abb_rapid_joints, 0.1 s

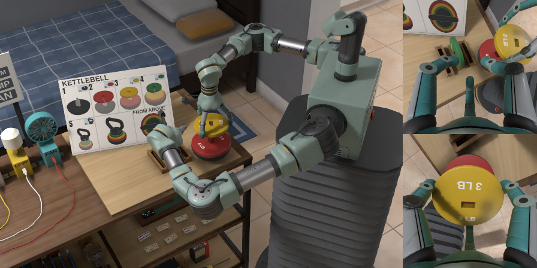R joints 88 15 -89 95 -128 110 -44, 486 -16 980, 0 0 -100, -4 -100 0, 126, tips 0 -74 147, 59 33 149, -62 35 148. L joints 67 49 -68 96 -95 63 -97, 567 135 998, 22 -72 -66, -50 -67 55, 46, tips 0 31 146, 27 -16 147, -26 -15 146. Torso joints 408. Base. Camera -120 1348 2202, 33 -69 -65, -92 -40 -4
T_ROB_R: MoveAbsJ [87.9,15.4,-89.4,94.9,-127.6,109.9,-43.9], vmax, fine, tool0;
T_ROB_R: g_MoveTo 125.8;
T_ROB_R: Set_thumb [0.0,-73.7,147.4];
T_ROB_R: Set_index [59.1,33.1,148.6];
T_ROB_R: Set_middle [-62.0,35.0,147.8];
T_ROB_L: MoveAbsJ [66.9,48.6,-68.1,95.6,-94.9,63.1,-96.7], vmax, fine, tool0;
T_ROB_L: g_MoveTo 46.2;
T_ROB_L: Set_thumb [0.0,31.5,146.4];
T_ROB_L: Set_index [27.3,-15.7,146.7];
T_ROB_L: Set_middle [-26.3,-15.0,146.3];
Set_torso [408.2];
Set_base [0.0,0.0,0.0];

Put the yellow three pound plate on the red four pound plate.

T_ROB_R: MoveAbsJ [88.9,15.4,-91.3,95.2,-125.8,107.4,-54.6], vmax, fine, tool0;
T_ROB_R: g_MoveTo 110.8;
T_ROB_R: Set_thumb [-1.0,-37.6,149.4];
T_ROB_R: Set_index [20.0,8.3,145.5];
T_ROB_R: Set_middle [-17.9,3.2,143.8];
T_ROB_L: MoveAbsJ [70.8,47.7,-73.1,98.8,-108.1,62.1,-90.7], vmax, fine, tool0;
T_ROB_L: Set_thumb [0.0,32.0,146.3];
T_ROB_L: Set_index [27.5,-15.7,146.8];
T_ROB_L: Set_middle [-26.1,-15.0,146.1];
